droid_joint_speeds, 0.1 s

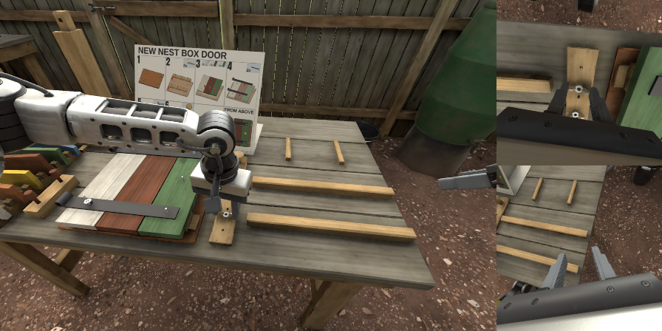R joints 31 73 -20 120 -100 70 6, 459 -295 161, 53 31 -79, 50 -86 -1, 44. L joints 89 39 -102 111 -96 79 -110, 396 129 33, 1 0 -100, 6 100 0, 37. Torso joints 315. Base. Head 12 42. Camera 122 17 435, 73 16 -67, 21 -98 0

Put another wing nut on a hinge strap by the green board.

[0.00, 0.00, 0.00, 0.00, 0.00, 0.00, 0.00, 0.60, 0.00, 0.00, 0.00, 0.00, 0.00, 0.00, 0.00, 1.00, 0.000, 0.000, 0.000, 0.00, 0.00, 0.00]
